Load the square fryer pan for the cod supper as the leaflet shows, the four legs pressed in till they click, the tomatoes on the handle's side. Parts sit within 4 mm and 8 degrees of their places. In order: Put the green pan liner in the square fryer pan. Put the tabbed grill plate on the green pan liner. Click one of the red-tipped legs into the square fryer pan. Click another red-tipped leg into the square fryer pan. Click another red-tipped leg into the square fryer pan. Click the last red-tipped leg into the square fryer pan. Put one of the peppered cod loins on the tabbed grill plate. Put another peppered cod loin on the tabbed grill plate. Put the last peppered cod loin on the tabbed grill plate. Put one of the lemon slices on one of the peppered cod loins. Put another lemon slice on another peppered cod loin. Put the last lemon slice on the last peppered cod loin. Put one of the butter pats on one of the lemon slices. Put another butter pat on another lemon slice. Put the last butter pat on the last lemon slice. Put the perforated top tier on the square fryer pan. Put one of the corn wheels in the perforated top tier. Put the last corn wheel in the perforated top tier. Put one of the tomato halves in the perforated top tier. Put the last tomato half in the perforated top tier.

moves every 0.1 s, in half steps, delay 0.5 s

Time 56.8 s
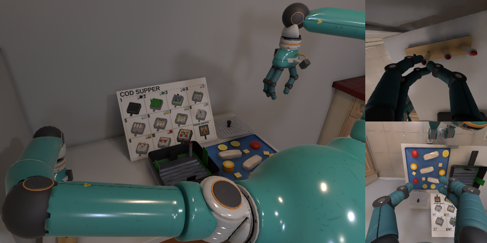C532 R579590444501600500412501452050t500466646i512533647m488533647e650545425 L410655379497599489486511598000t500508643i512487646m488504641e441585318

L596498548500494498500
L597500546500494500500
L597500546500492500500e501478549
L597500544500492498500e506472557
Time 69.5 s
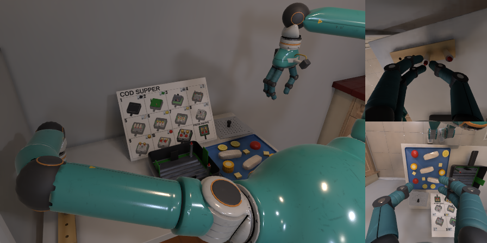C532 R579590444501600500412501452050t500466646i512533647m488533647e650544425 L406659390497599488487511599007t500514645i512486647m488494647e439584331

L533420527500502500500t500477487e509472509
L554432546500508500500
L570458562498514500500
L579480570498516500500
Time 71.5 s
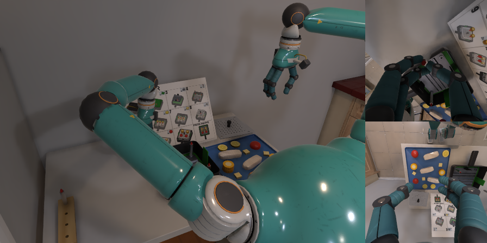C532 R579590444501600500412501452050t500466646i512533647m488533647e650545425 L468640442492599490526512596000t500508643i512486647m488503642e455572376

hold
L500500500
hold
hold
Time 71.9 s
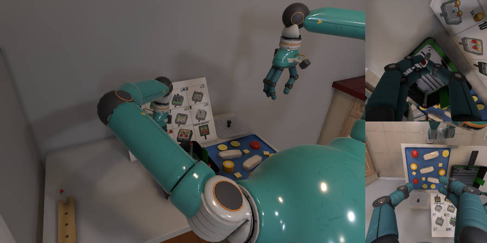C532 R579590444501600500412501452050t500466646i512533647m488533647e650545425 L477650450492599491535511593000t500508643i512486647m488503642e460577385

L500504500500500502500
L500508502497500506500
L499514504493500507500
L499518504493500507500
L500518502
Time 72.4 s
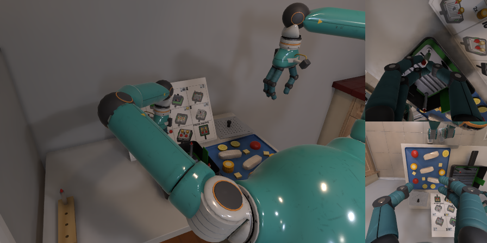C532 R579590444501600500412501452050t500466646i512533647m488533647e650545425 L477652450492599491536512593000t500508643i512486647m488503642e459578386

L500516500500500502500
L500514500i500530484
L500510500
L500510500
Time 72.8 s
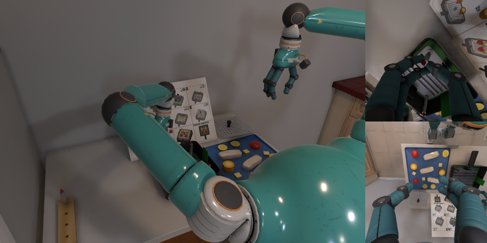C532 R579590444501600500412501452050t500466646i512533647m488533647e650545425 L477654450488599488535516592000t500508643i512486647m488503642e461578388

L500514500
L500516500
L500516500
L500522498
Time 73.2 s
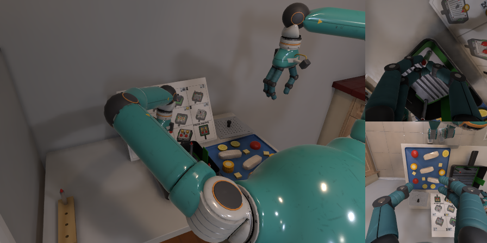C532 R579590444501600500412501452050t500466646i512533647m488533647e650545425 L477657451487598487535517592000t500508644i512486647m488504642e462580390

L500526498
L498526498
L498522498t500476485i500526488m500512493
L498514498
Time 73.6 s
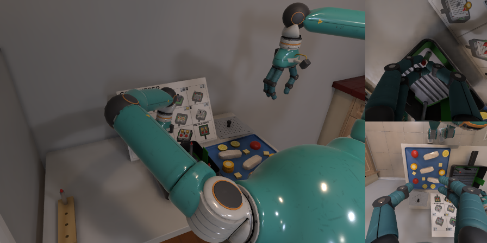C532 R579590443501600500412501452050t500466646i512533647m488533647e650545425 L477659451486598487535517592000t500508643i512486646m488503642e462581390

L498506498
L498498498e502492498
L498494498
L498494498
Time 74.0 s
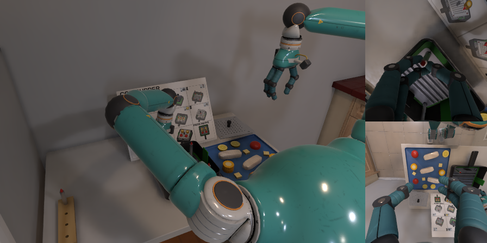C532 R579591443501600500412501452050t500466646i512533647m488533647e650545425 L477660451486598488535516592000t500507642i512486646m488503642e462582391

hold
hold
hold
hold
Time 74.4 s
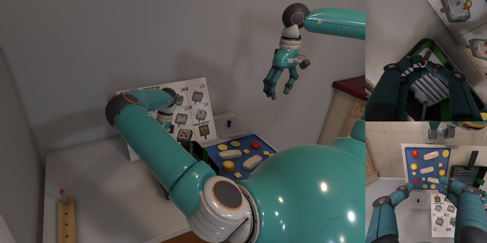C532 R579590444501600500412501452050t500466646i512533647m488533647e650545425 L477660451486598487535517592000t500507642i512485647m488503642e462581391

hold
hold
L501500504
L501502506
L501504504
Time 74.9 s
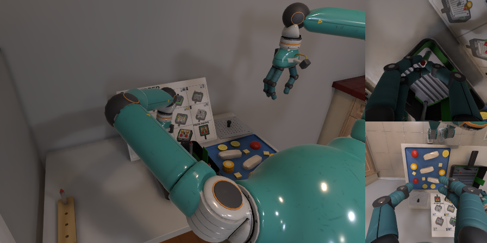C532 R579590444501600500412501452050t500466646i512533647m488533647e650545425 L477659451487598487535517592000t500507642i512485647m488503642e462580390

L502504502
hold
L500502500
hold
hold
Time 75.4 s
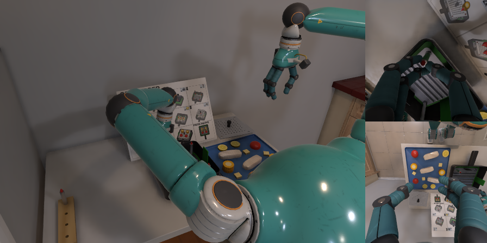C532 R579590444501600500412501452050t500466646i512533647m488533647e650545425 L477660451487598487535517592000t500507642i512485647m488503642e462581391

Lt500488494i500515495m500506497
Lt500501500i500501500m500501500
Lt500501500i500499500m500499500
Lt500502500i500497500m500498500
Lt500503500i500497500m500496500
Lt500508501i500493500m500486502
Lt500509501i500494499m500482503
Lt500508501i500498499m500484503
L500500500t500505501i500502499m500490502
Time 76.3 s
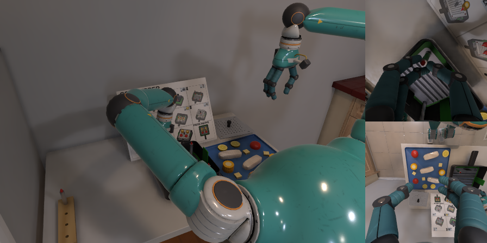C532 R579590444501600500412501452050t500466646i512533647m488533647e650545425 L477660451486598487535517592000t500509643i512483648m488502642e463581391

Lt500503501m500494502
L500490500t500502501i500502500
L498472500
L484458488500496500500m500499500
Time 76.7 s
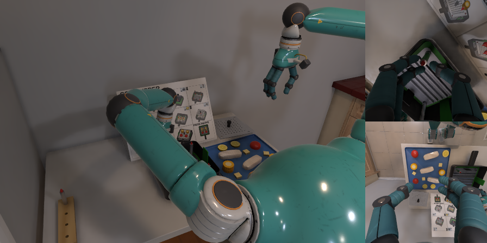C532 R579590444501600500412501452050t500466646i512533647m488533647e650545425 L477660452487598487535517592017t500517644i512477647m488488644e463581391

L458454470500490500500
L434464454500484498500t500501500
L419484446500478498500
L413498441500474498500
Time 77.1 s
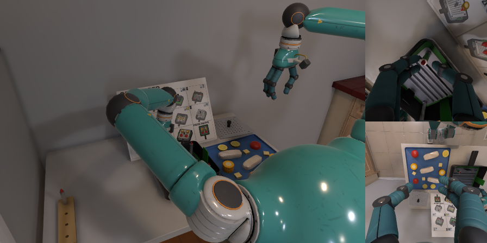C532 R579590444501600500412501452050t500466646i512533647m488533647e650545425 L477658451487598487535517592024t500521645i512479646m488481647e463581391

L415502442500474498500e463498436
L413500441500474498500e468498437
L414500439500474500500
L414502439500476500500
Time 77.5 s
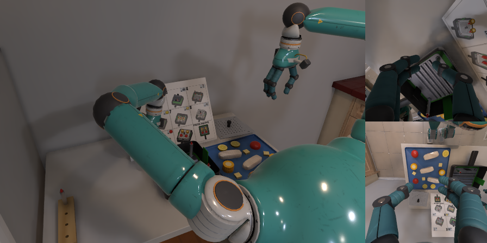C532 R579590444501600500412500452050t500466646i512533647m488533647e650544425 L466650444488598487526516595024t500521645i512479647m488480647e458576383

L413502441502476500500
L413500441502474500500
L415500442500474500500
L413500441502474500500e490504458
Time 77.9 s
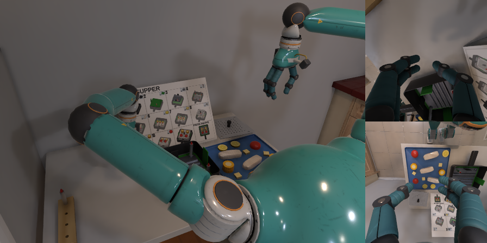C532 R579590444501600500412500452050t500466646i512533647m488533647e650544425 L447650431493599485507515599025t500522645i512479647m488480647e449576368

L413500441502476500500
L419500444502476500500
L425502447500478500500
L439500459500482500500
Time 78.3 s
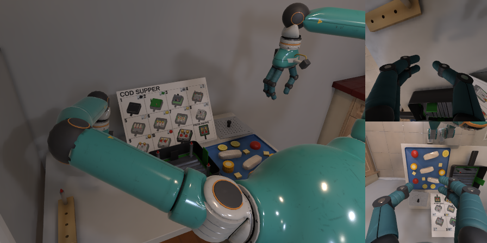C532 R579590444501600500412501452050t500466646i512533647m488533647e650544425 L428650418496599485487514598025t500522645i512479647m488480647e443579355

L461500474500488500500
L480500487
L493500495500498502500
hold
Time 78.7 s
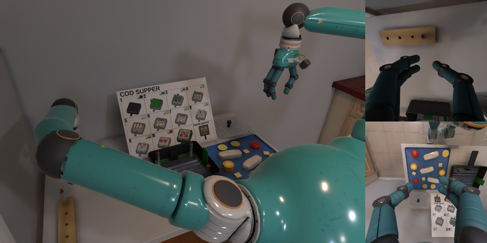C532 R579590444501600500412501452050t500466646i512533647m488533647e650544425 L409650405500599486469513594025t500522645i512479647m488480647e441581347

hold
hold
hold
L500510500502500500500
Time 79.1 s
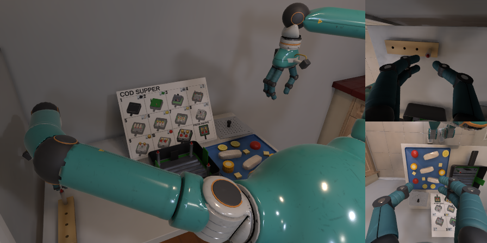C532 R579590444501600500412501452050t500466646i512533647m488533647e650544425 L402650400501599486462513592025t500522645i512479647m488480647e440582345

L498522500
L498532500
L500538502502500500500
L500532502
L500520500
